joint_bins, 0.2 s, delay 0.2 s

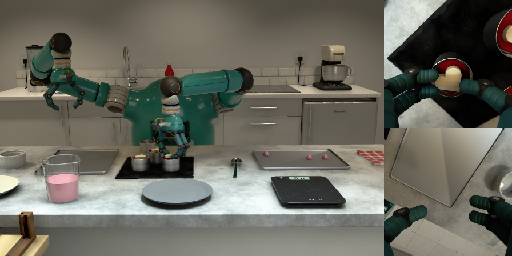R joints 153 102 -91 106 119 -113 96, 398 -362 191, 1 1 -100, 57 -82 0, 55, tips 0 -36 135, 12 36 135, -12 36 135. L joints 135 42 -91 75 -68 87 -73, 567 32 49, 1 -1 -100, -68 -74 0, 26, tips 0 23 129, 12 -20 131, -12 -19 131. Torso joints 374. Base. Camera 2003 127 448, -98 -2 -21, -2 100 -1

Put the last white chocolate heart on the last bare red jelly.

128 128 128 128 128 128 128 111 128 128 128 128 128 128 128 128 128 128 128 128 128 128 128 128 50 128 130 129 128 126 128 128 126 128 128 128 128 128
